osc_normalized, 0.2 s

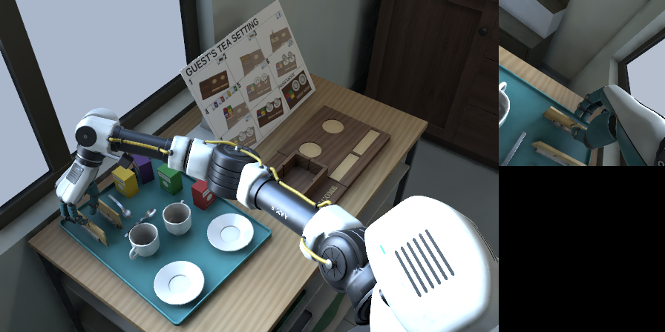R 413 -707 76, 0 0 -100, 94 34 0, 16, tips 15 31 125, 24 62 125, 6 63 125, -10 40 66, -21 39 60. Base. Camera 451 171 1061, -33 -61 -72, -87 48 -1

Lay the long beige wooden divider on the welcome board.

[0.004, 0.006, -0.112, 0.000, 0.000, 0.000, 0.67, 0.000, 0.000, 0.000, 0.000, 0.000, 0.000, 0.000, 0.000, 0.000, 0.000, 0.000, 0.000, 0.000, 0.000, 0.000, 0.000, 0.000, 0.000]
